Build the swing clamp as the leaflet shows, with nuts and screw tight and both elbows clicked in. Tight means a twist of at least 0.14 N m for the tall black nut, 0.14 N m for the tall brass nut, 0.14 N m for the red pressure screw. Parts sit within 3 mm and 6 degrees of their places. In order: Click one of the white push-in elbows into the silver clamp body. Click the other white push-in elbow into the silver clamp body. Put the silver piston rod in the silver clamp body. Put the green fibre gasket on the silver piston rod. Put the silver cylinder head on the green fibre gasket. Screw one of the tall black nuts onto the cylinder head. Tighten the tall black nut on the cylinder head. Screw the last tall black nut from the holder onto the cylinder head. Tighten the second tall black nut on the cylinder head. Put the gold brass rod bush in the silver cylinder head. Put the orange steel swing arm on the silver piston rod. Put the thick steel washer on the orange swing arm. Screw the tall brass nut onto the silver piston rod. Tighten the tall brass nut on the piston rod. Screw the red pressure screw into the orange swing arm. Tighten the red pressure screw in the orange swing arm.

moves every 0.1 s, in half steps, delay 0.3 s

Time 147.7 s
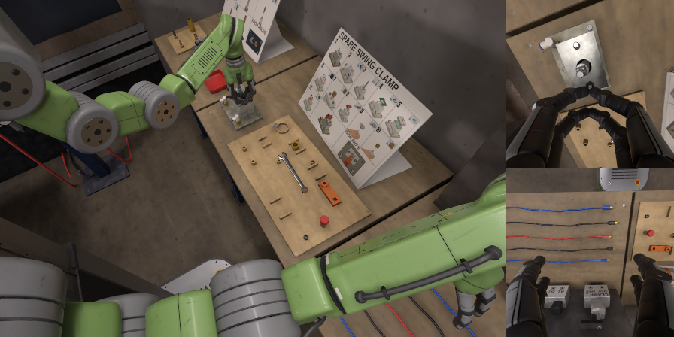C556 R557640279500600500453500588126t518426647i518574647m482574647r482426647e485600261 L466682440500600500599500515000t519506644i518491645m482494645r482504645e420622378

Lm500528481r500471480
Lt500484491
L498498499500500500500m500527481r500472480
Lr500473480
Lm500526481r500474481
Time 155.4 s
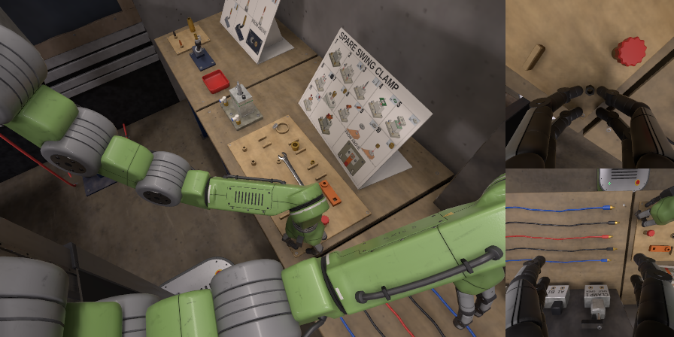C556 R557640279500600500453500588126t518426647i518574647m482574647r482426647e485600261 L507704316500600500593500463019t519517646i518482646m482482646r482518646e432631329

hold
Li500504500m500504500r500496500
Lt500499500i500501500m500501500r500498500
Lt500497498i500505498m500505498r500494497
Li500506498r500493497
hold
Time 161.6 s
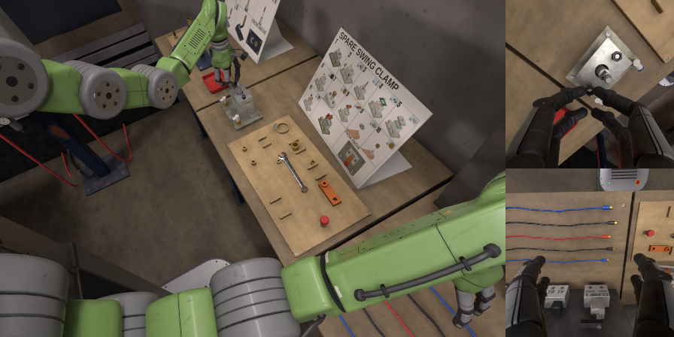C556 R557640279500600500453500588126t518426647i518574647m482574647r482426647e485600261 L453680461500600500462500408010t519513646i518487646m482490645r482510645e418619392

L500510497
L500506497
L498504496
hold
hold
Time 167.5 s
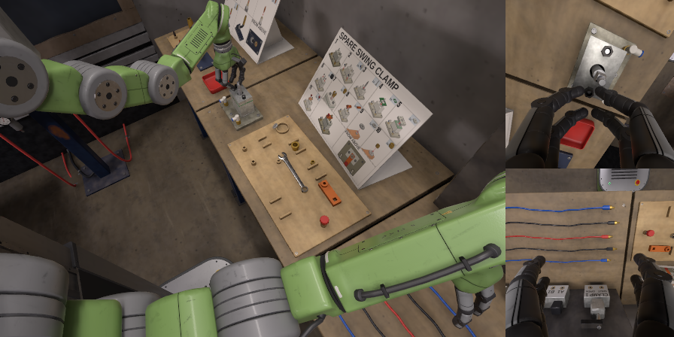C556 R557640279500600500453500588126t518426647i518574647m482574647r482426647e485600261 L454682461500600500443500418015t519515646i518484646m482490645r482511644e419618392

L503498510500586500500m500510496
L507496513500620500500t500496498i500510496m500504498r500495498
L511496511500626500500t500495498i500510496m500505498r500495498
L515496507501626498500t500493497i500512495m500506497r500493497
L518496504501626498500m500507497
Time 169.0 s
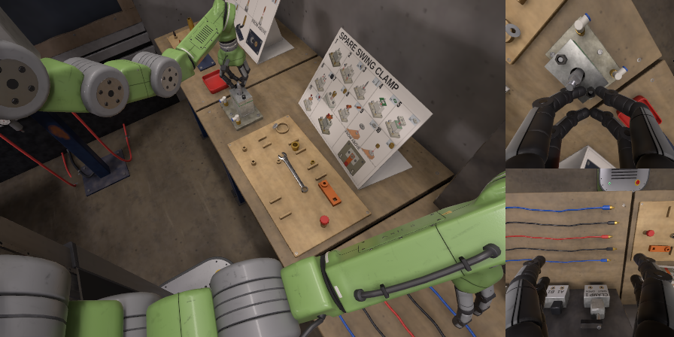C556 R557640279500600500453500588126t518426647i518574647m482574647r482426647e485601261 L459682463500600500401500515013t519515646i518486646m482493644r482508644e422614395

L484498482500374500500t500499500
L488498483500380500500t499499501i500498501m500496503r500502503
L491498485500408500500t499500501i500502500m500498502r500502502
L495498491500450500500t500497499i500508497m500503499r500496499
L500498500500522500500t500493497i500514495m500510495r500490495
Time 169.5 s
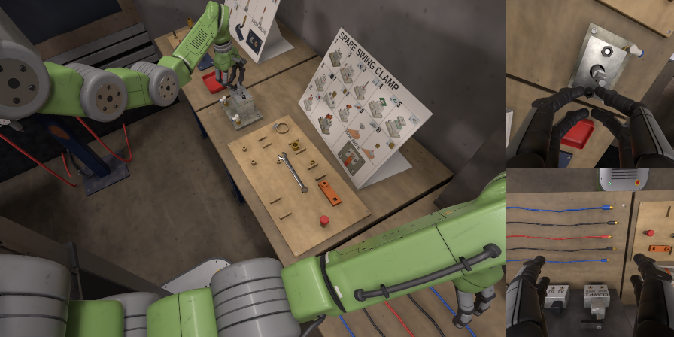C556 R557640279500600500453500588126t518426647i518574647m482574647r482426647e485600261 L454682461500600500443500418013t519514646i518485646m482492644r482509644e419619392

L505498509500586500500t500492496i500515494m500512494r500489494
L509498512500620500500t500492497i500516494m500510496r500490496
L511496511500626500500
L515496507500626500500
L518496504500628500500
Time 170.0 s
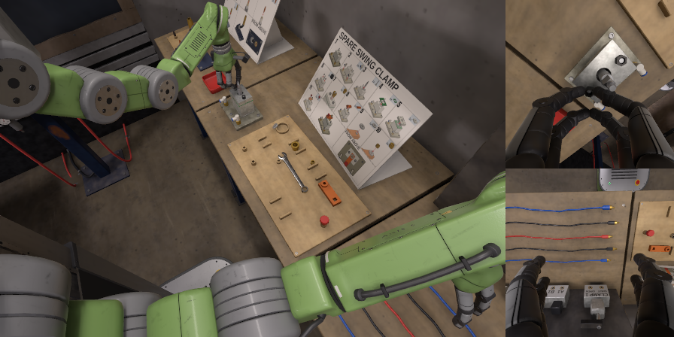C556 R557640279500600500453500588126t518426647i518574647m482574647r482426647e485600261 L454683461500600500456500410010t518512645i518486646m482494643r482506644e418619392

L518496499500628500500i500513495r500492497
L517496495500620500500t500494498i500510497m500506498r500494498
L513496493501592498500t500498499i500503499m500502499r500498499
L508496493501558498500t500500499i500499500m500499500r500500499
L502498494500528500500t500501500i500498500m500499500r500501500
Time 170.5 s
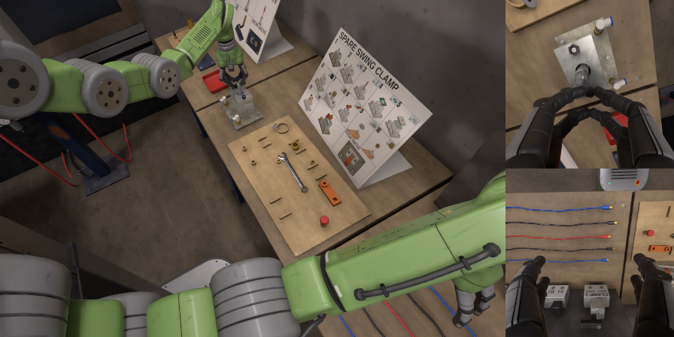C556 R557640279500600500453500588126t518426647i518574647m482574647r482426647e485600261 L458682463500600500401500511009t518512646i518487646m482495644r482506644e422613395

Lt500501500i500498500m500498500r500502500
Li500498500r500502500
hold
L498498499500490500500t500500499
L492498501500450500500
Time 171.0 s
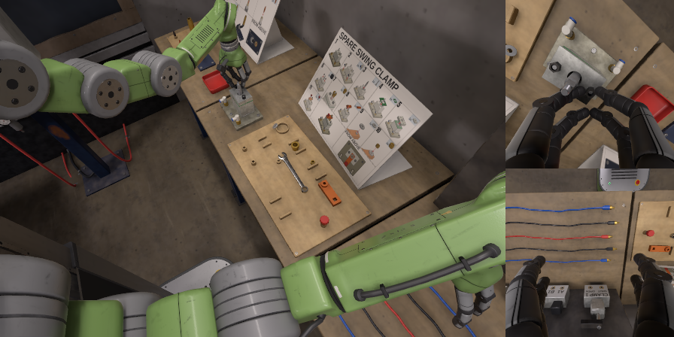C556 R557640279500600500453500588126t518426647i518574647m482574647r482426647e485600261 L460682463500600500411500546013t519515646i518486646m482493645r482508645e422613395

L484498500500406500500i500501500
L478496498501380498500
L477498494500374500500
L479498491500374500500
L483498486500374500500t500500501i500499500m500495501r500504501
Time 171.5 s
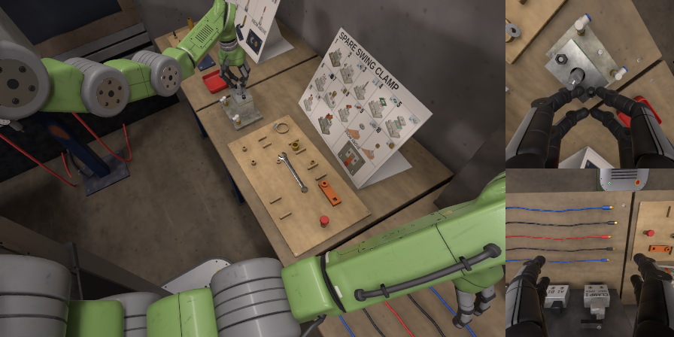C556 R557640279500600500453500588126t518426647i518574647m482574647r482426647e485600261 L459682463500600500401500515015t518516646i518484646m482492645r482509645e422613395

L485498483500374500500
L489498481500380500500m500497502r500502502
L494498485500408500500i500501500m500499501r500502501
L496498489500450500500t500496499i500507498m500505499r500495499
L499498502500522500500t500492497i500512496m500511496r500490496
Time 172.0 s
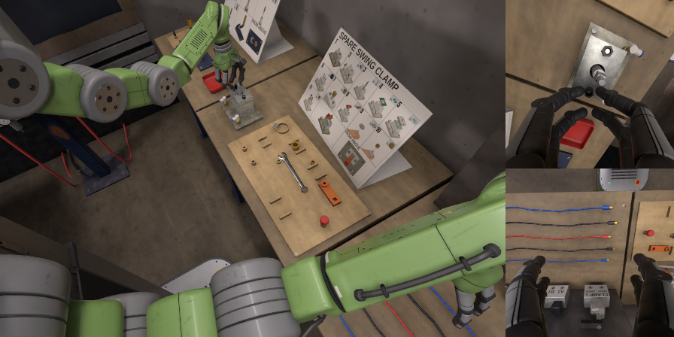C556 R557640279500600500453500588126t518426647i518574647m482574647r482426647e485600261 L454682461500600500443500418016t519516646i518484646m482488645r482512645e419619392

L503498510500586500500t500491496i500515494m500513494r500487494
L507498513500620500500
L511498511500626500500t500492497i500514494m500509496r500491496
L515496507500626500500m500508497r500492497
L518496504500626500500i500513495
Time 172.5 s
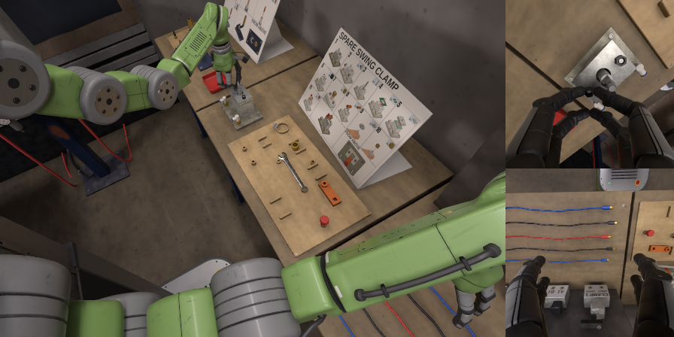C556 R557640279500600500453500588126t518426647i518574647m482574647r482426647e485600261 L454683461500600500447500415009t519511645i518487646m482494644r482506644e419618392

L518496499500626500500
L518496496501620498500t500494498i500510497m500506498r500494498
L513496493501592498500t500498499i500503499m500502499r500498499
L508498493500550500500t500500499i500499500m500499500r500501500
L495498496500478500500t500500499i500498500
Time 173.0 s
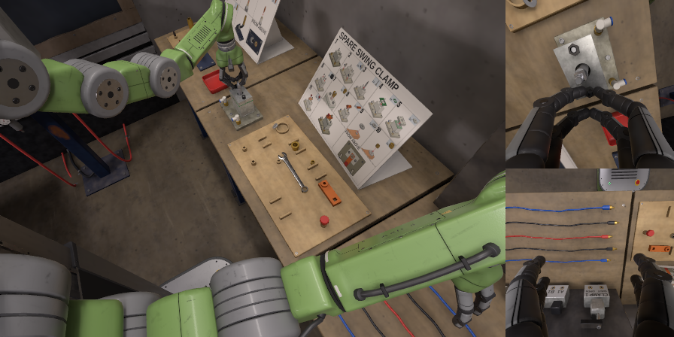C556 R557640279500600500453500588126t518426647i518574647m482574647r482426647e485600261 L458683463500600499400500500008t519512645i518488645m482495644r482506644e421614395

L487498500500416500500t500501500i500497500m500498500r500502500
L480498500500382500500
L480498497500374500500i500499500
L479498491500372500500i500501500
L483496486502374501500i500501500m500496501r500503501
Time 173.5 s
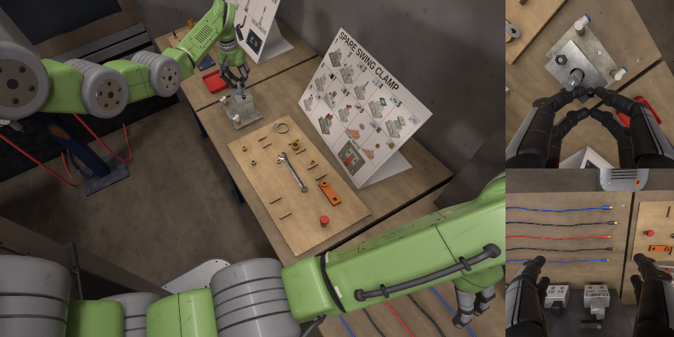C556 R557640279500600500453500588126t518426647i518574647m482574647r482426647e485600261 L458683463500600499400500505013t519515646i518486646m482492644r482508644e421614395

L484498482500374500500t500501500i500499500m500494501r500505501
L489498481500380500500t500499501i500501501m500497502r500502502
L491498485500408500500t499500500i500501500m500500501r500501501
L495498491500450500500t500496499i500507498m500506499r500494499
L499498502500522500500t500493497i500513495m500511496r500489496
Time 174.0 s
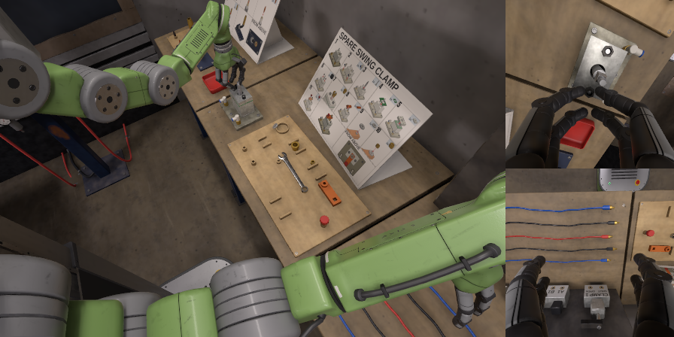C556 R557640279500600500453500588126t518426647i518574647m482574647r482426647e485600261 L454683461500600500452500412015t519515646i518484646m482488645r482512645e418619391

L505498509500586500500t500492497i500515494m500512495r500488495
L509498512500620500500t500492497i500516494m500510496r500490496
L513496510500626500500m500509496
L515496507500626500500
L518496504500626500500
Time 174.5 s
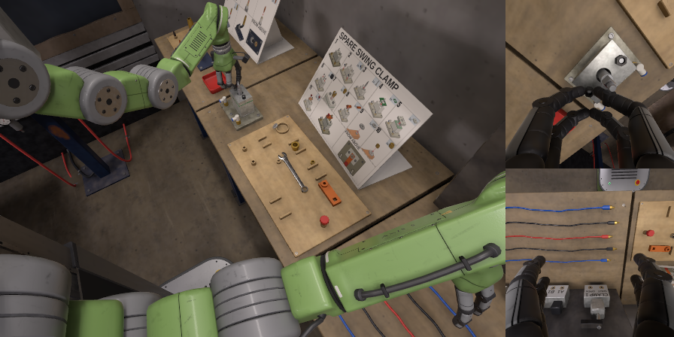C556 R557640279500600500453500588126t518426647i518574647m482574647r482426647e485600261 L454683461500600500456500410010t519512645i518486646m482494644r482506644e418619392

L518496499501626498500
L517496495501620498500t500494497i500510496m500506497r500494497
L512496494500592500500t500497499i500503499m500502499r500498499
L507496495500550500500t500500499i500499500m500499500r500501500
L496496499500478500500t500501500i500498500m500499500r500501500
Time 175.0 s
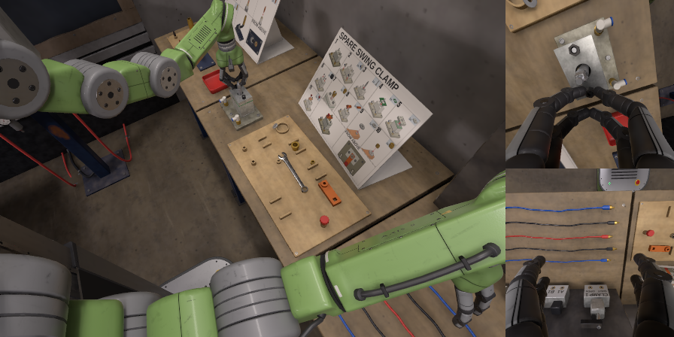C556 R557640279500600500453500588126t518426647i518574647m482574647r482426647e485601261 L459683463500600500401500511009t518513646i518488646m482494644r482506644e422613395

L486498499500414500500t500501500i500498500m500498500r500502500
L478498498500380500500i500498500
L478500496500374500500i500499500
L479498491500374500500
L483498486500376500500m500495501r500504501
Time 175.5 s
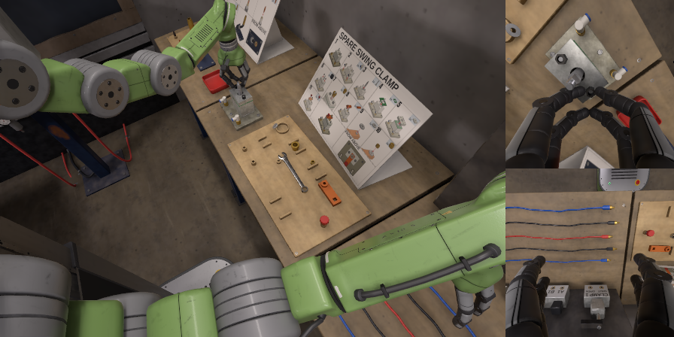C556 R557640279500600500453500588126t518426647i518574647m482574647r482426647e485600261 L459682463500600499401500515013t518515646i518486646m482492644r482508644e422613396

L485498483500376500500
L489498481500380500500t500499501i500499501m500498502r500502502
L492498484500408500500t500499500i500502500m500500501r500500501
L496498489500450500500t500496498i500508497m500507498r500494498
L499498502500522500500t500491497i500515495m500513495r500488495
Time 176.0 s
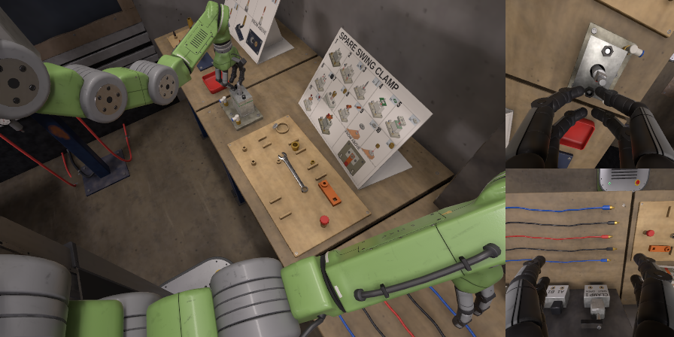C556 R557640279500600500453500588126t518426647i518574647m482574647r482426647e485600261 L454683461500600500443500418015t518515646i518484646m482488645r482511645e419618392

L503498510500584500500t500491496i500516493m500513494r500487494
L507498513500618500500i500515494m500509496
L513498510500626500500t500492497m500509496r500491496
L517496508502628501500
L518496504502626501500
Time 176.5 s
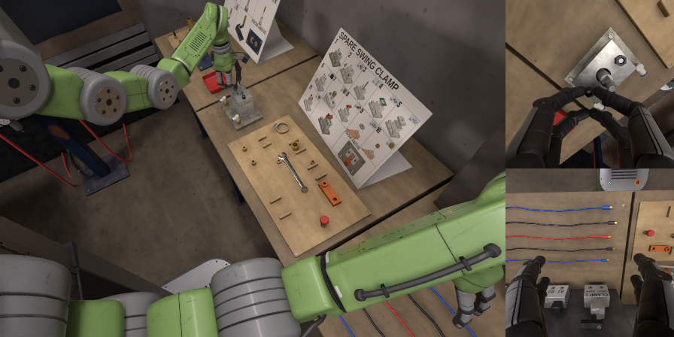C556 R557640279500600500453500588126t518426647i518574647m482574647r482426647e485600261 L454683461500600500456500410009t519511645i518486646m482494644r482506644e418619392

L518496499500626500500
L518498496500620500500t500494497i500510496m500506497r500493497
L513496493501592498500t500498499i500503499m500502499r500498499
L508496493501550498500t500500499i500499500m500499500r500501500
L497498498500478500500t500501500i500498500m500499500
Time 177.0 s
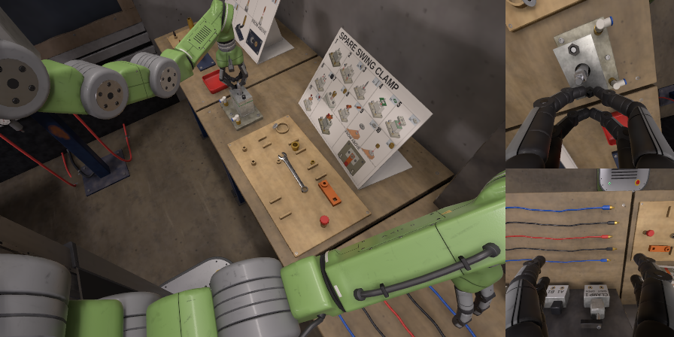C556 R557640279500600500453500588126t518426647i518574647m482574647r482426647e485601261 L458683463500600500400500500008t519512646i518488646m482494644r482506644e421613395

L484498500500414500500t500501500i500497500m500498500r500502500
L480498500500380500500
L478498496500374500500i500499500
L479498491500374500500
L481498485500374500500m500498500r500502500
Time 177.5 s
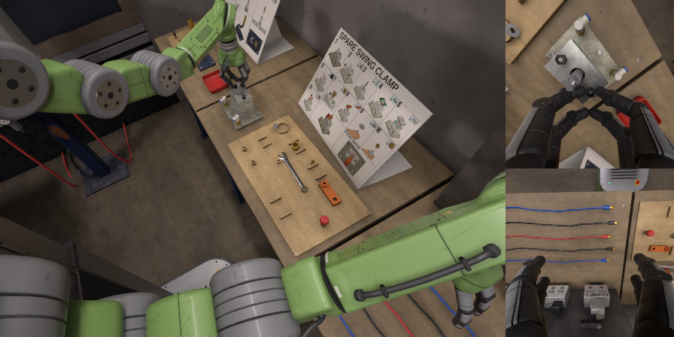C556 R557640279500600500453500588126t518426647i518574647m482574647r482426647e485600261 L459683463500600500401500515013t519515646i518486646m482492644r482508644e422613395

L485498483500374500500m500497500r500503500
L489498481500380500500t500499501i500501501m500497503r500503503
L494498485500410500500t500499500i500501500m500498502r500502502
L496498489500450500500t500496499i500507498m500505499r500496499
L499498502500522500500t500493497i500513495m500511495r500489495
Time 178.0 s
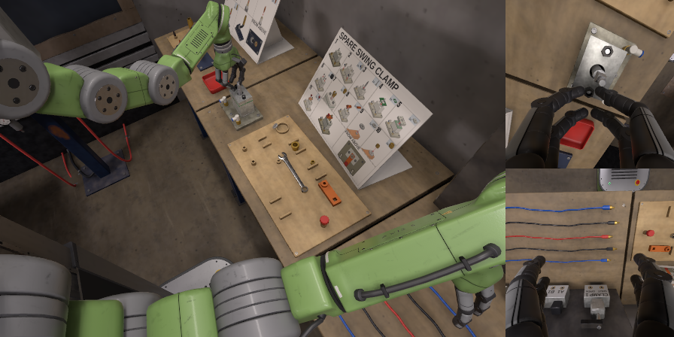C556 R557640279500600500453500588126t518426647i518574647m482574647r482426647e485600261 L454683461500600500443500418014t519515646i518485646m482490644r482510644e419618392

L503498510500586500500t500492496i500514494m500512494r500488494
L507498513500620500500t500492497i500515494m500510496r500490496
L511498511500626500500m500508497
L514496508500628500500
L515496507501626498500t499492497i500512496
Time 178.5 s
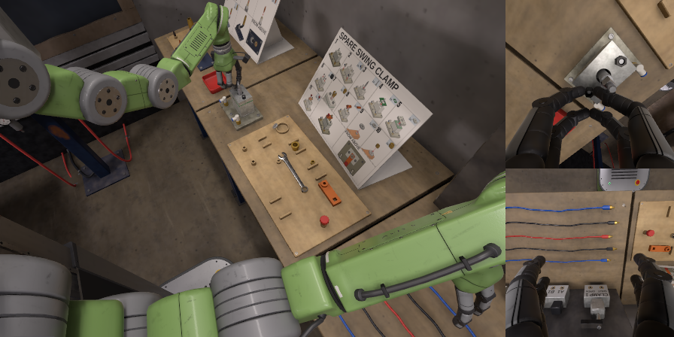C556 R557640279500600500453500588126t518426647i518574647m482574647r482426647e485600261 L454683461500600500456500410009t519511645i518486646m482494643r482506643e418619392

L516496502501626498500m500509497
L517496498501620498500t499493498i500509497m500507498r500494498
L512498497500592500500t500498499i500503499m500502499r500498499
L510498497500558500500t501500500i500499500m500499500r500500499
L504498498501528498500t500501499i500498499m500498499r500501499
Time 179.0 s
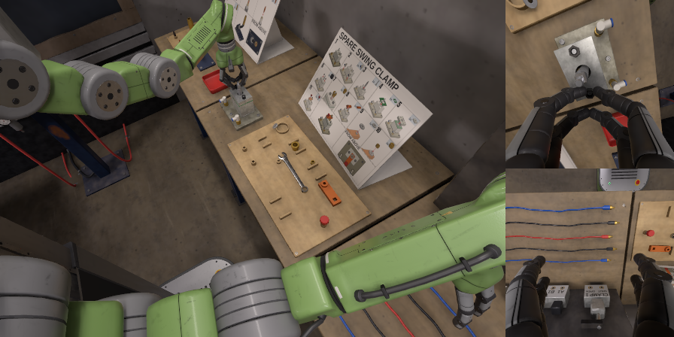C556 R557640279500600500453500588126t518426647i518574647m482574647r482426647e485600261 L458683463500600499400500499007t519511646i518488646m482494644r482506644e421614395

Lt500501500i500498500m500498500r500502500
Lt500501499
Li500498500m500499500
L500498497500492500500i500499500
L493496499500450500500t500499500i500501500
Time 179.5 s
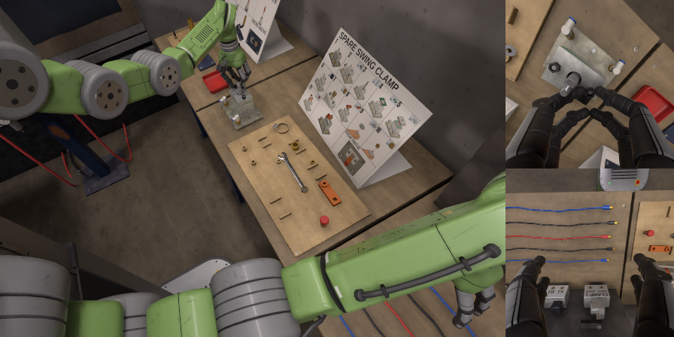C556 R557640279500600500453500588126t518426647i518574647m482574647r482426647e485600261 L460683463500600500411500546012t519514646i518486645m482492644r482508644e422612395

L484496500500406500500
L478498498500380500500
L478498496500374500500
L479498491500374500500
L483498486500374500500
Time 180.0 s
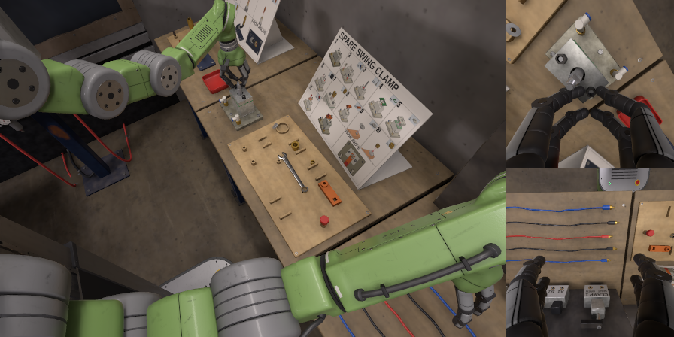C556 R557640279500600500453500588126t518426647i518574647m482574647r482426647e485600261 L459683463500600500401500515013t519515646i518486646m482491644r482509644e422613395

L485498483500374500500
L486498482500380500500t499499501i500499501m500497503r500503503
L492498484500408500500t499500501i500502500m500497502r500503502
L496498489500450500500t499497499i500507498m500503499r500497499
L500498500499522502500t500493497i500513495m500510496r500490496
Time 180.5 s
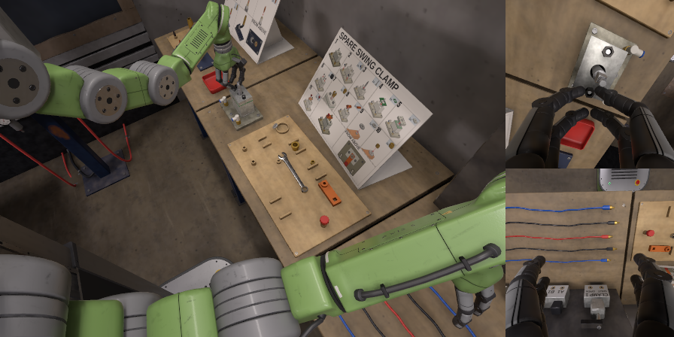C556 R557640279500600500453500588126t518426647i518574647m482574647r482426647e485600261 L455683461500600500443500418013t519514646i518485646m482491644r482509644e419618392

L503500510499586502500t500492497i500514494m500512495r500488495
L507498513500620500500t500492497i500516494m500510496r500490496
L513498510500628500500
L515498507500628500500
L518498504500626500500i500513494
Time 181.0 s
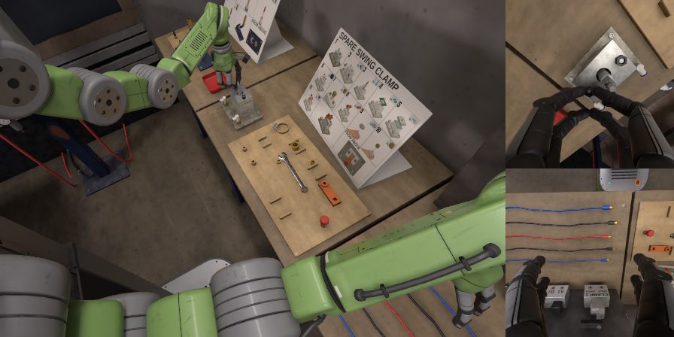C556 R557640279500600500453500588126t518426647i518574647m482574647r482426647e485600261 L454683461500600500457500410009t519511645i518487646m482494644r482506644e418619392

L518498499500626500500t500493497i500512495m500507497r500493497
L519498495500620500500t500495498i500509497m500505498r500495498
L513498493500592500500t500498499i500503499m500502499r500498499
L506496492501550498500t500499500i500499500m500499500r500501500
L495498496501478498500t500501500i500498500m500499500r500501500
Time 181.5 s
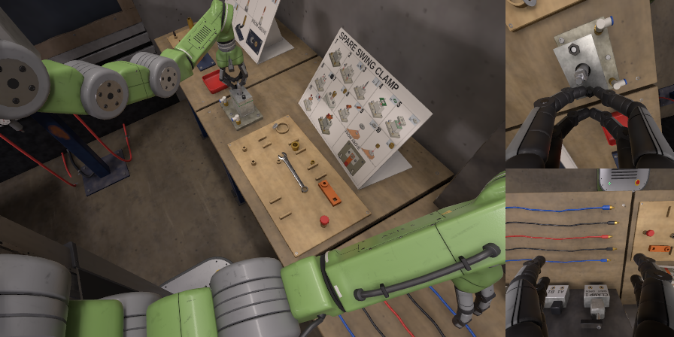C556 R557640279500600500453500588126t518426647i518574647m482574647r482426647e485601261 L458683463500600500400500500008t518512646i518488646m482494644r482506644e421613395

L486498499500414500500i500497500m500498500r500502500
L480498500500382500500t500501499m500498500r500502500
L480498497500374500500
L481498492500374500500
L483496486500374500500t500499500
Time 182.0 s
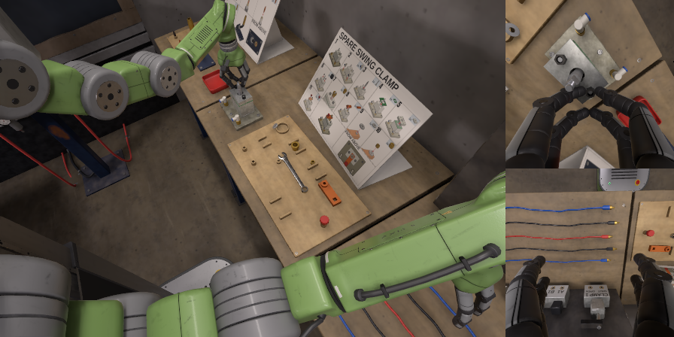C556 R557640279500600500453500588126t518426647i518574647m482574647r482426647e485600261 L459683463500600500401500515013t518515646i518486646m482492645r482508644e422613395

L485498483500374500500t500500501m500496501r500504501
L488498483500380500500i500502500m500497502r500502502
L492498484500408500500t500502501i500500501r500503502
L496498489500450500500t500498499i500505498m500504499r500496499
L500498500500522500500t500494498i500511496m500510496r500490496
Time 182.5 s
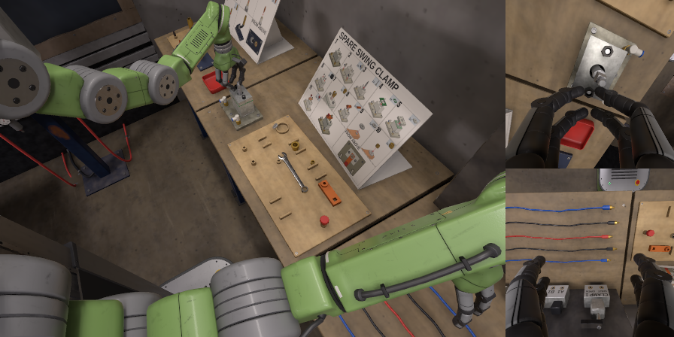C556 R557640279500600500453500588126t518426647i518574647m482574647r482426647e485600261 L454683461500600500443500418014t518514646i518484646m482490645r482510645e419618392

L504498511500586500500t500491496i500515493m500513494r500487494
L507498513500620500500t500493497
L511496511500626500500t500492497i500514494m500509496r500491496
L514496508501626498500i500514495
L516496505501626498500i500513496
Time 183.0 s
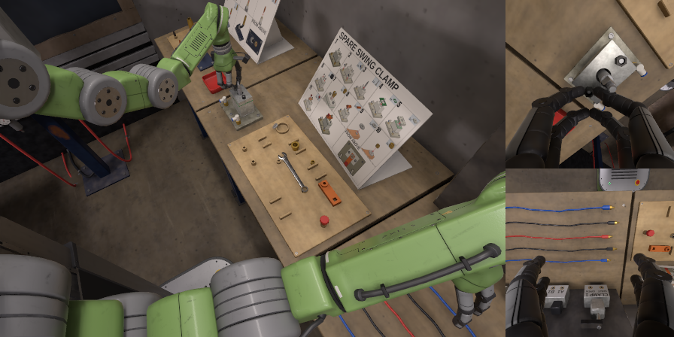C556 R557640279500600500453500588126t518426647i518574647m482574647r482426647e485600261 L454683461500600500456500410010t519512645i518486646m482494644r482506644e418618392

L517496501501626498500
L517496498500620500500t500494498i500508497m500507498r500494498
L512498497500592500500t500498499i500502499m500502499r500498499
L507498498500550500500t500500499i500499500m500499500r500501500
L496496499501478498500t500501500i500498500
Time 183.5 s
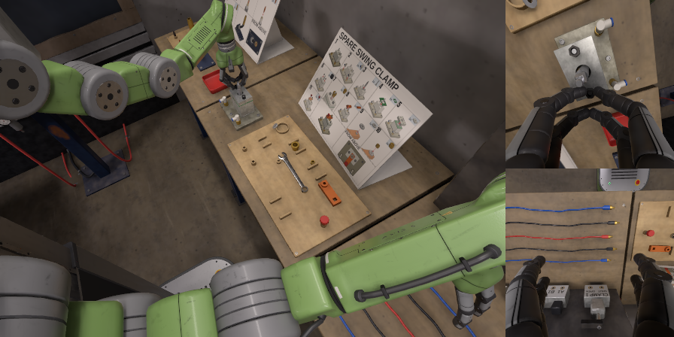C556 R557640279500600500453500588126t518426647i518574647m482574647r482426647e485600261 L458683463500600500400500500008t519512645i518489645m482494644r482506644e421613395

L487498500501414498500m500499500r500501500
L480498500500380500500
L478498496500374500500t500499499i500499499
L479498491500374500500
L481498485500374500500
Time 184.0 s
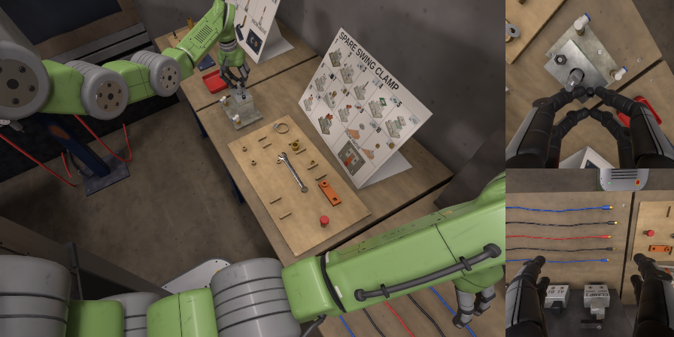C556 R557640279500600500453500588126t518426647i518574647m482574647r482426647e485600261 L459683463500600500401500515013t519515646i518486646m482493644r482508644e422613395

L485498483500374500500
L489498481500380500500t499500501i500497501m500496502r500504502
L492498484500408500500t499498501
L496498489500450500500i500497501r500503502
L500498500500522500500t500499500i500503500m500503500r500497500
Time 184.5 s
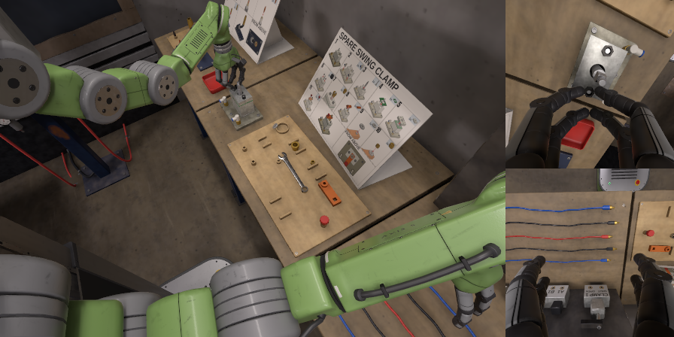C556 R557640279500600500453500588126t518426647i518574647m482574647r482426647e485600261 L454683461500600500443500418014t519514645i518484645m482492644r482508644e419618392

L504498511500586500500t500496498i500510497m500509496r500490496
L508496516500620500500t500499500i500503500m500499500r500501500
L513498513500626500500m500499500r500501500
L515498507500626500500t500496499i500505499m500505499r500496499
L516496505500626500500t500492496i500511495m500512495r500488495
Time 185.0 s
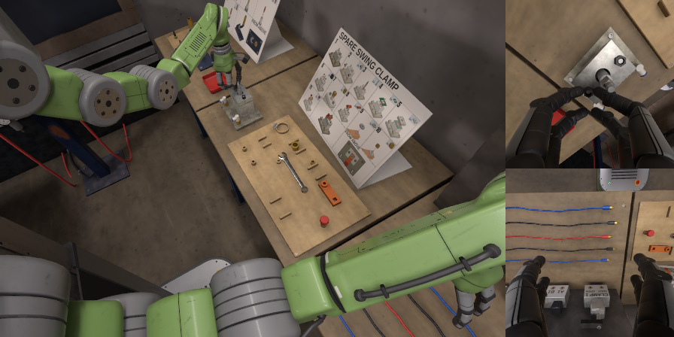C556 R557640279500600500453500588126t518426647i518574647m482574647r482426647e485600261 L454683461500600500456500410011t518512646i518484646m482492645r482508645e418619392

L517496501500626500500t500491496i500512495m500512495r500488495
L518496499501620498500t500494498i500507497m500507497r500493497
L514496498501592498500t500498500i500501500m500502499r500498499
L507496498501550498500t500501500i500498501m500499500r500501500
L497496500501478498500t500501500i500497501m500498500r500502500
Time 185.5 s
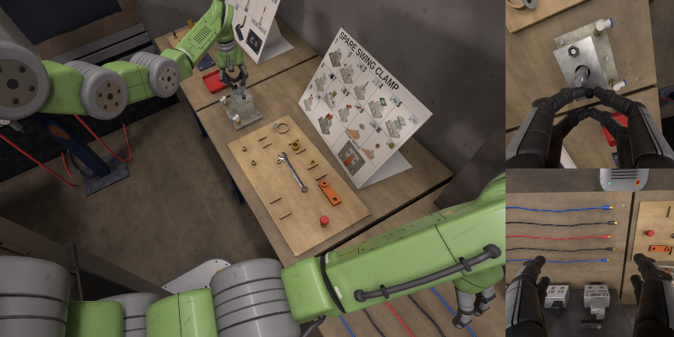C556 R557640279500600500453500588126t518426647i518574647m482574647r482426647e485601261 L458683463500600499400500500008t519511646i518488645m482494645r482506645e421613395

L489498501500414500500t499502499i500497500m500498500r500503500
L482498501500380500500i500496500m500497500r500503500
L478498496500374500500t500501499i500498500
L477498490500374500500i500501500
L481498485500374500500m500497500r500503500
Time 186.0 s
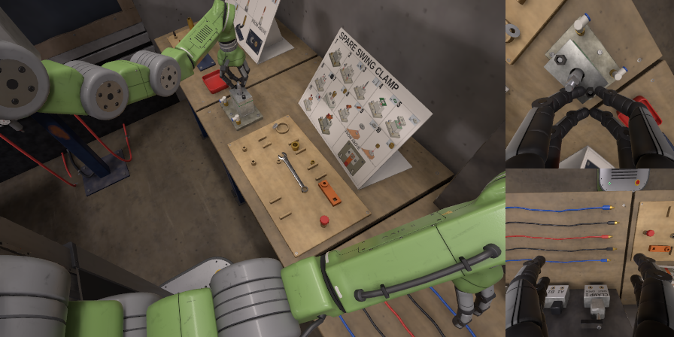C556 R557640279500600500453500588126t518426647i518574647m482574647r482426647e485600261 L459683463500600500401500515013t519515646i518485646m482492645r482508645e422613395

L485498483500374500500t500500501i500501501m500495501r500504501
L489498481500380500500m500499502r500501502
L492498484500408500500t500497501i500498501
L497498490500450500500t499500500i500501500m500499500r500501500
L499498502500522500500t500495499i500508498m500506498r500494498
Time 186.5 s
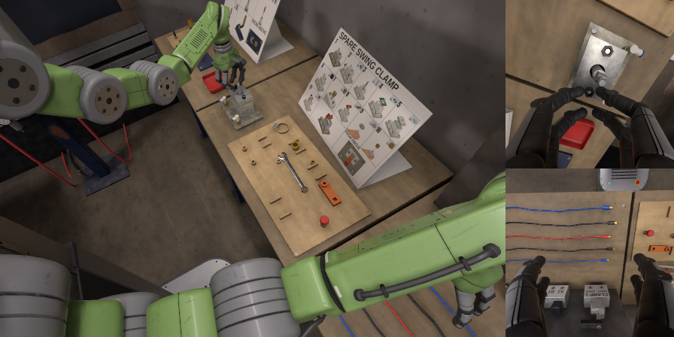C556 R557640279500600500453500588126t518426647i518574647m482574647r482426647e485600261 L454683461500600500443500418016t519516646i518484646m482488645r482512645e419618392

L504498511500586500500t500492497i500514495m500511495r500489495
L507498513500620500500t500490496i500517494m500514494r500485494
L513498510500626500500
L515496507500626500500t500492497m500508497r500492497
L518496504500626500500i500514495
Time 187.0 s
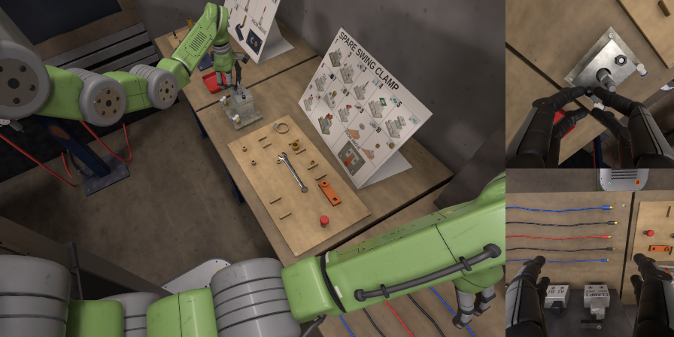C556 R557640279500600500453500588126t518426647i518574647m482574647r482426647e485600261 L454683461500600500456500410010t518512646i518486646m482492645r482508645e418619392

L518496499500626500500i500513495m500507497r500493497
L518496494501620498500t500494498i500509497m500505498r500495498
L513498493501592498500t500498499i500503499m500502499r500498499
L508498493500558500500t500500499i500499500m500499500r500501500
L502496494500528500500t500501500i500498500m500499500r500501500
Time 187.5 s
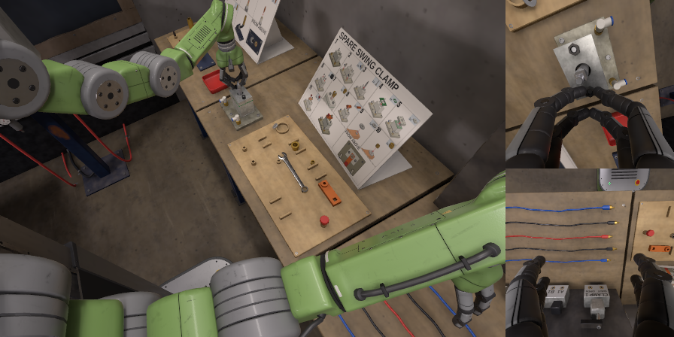C556 R557640279500600500453500588126t518426647i518574647m482574647r482426647e485600261 L458683463500600500401500511008t518512646i518488646m482494644r482506644e422613395

Lt500501500i500497500m500498500r500502500
L500498497t500501500m500498500r500502500
hold
Lt500501499
L497496498500492500500t500500499
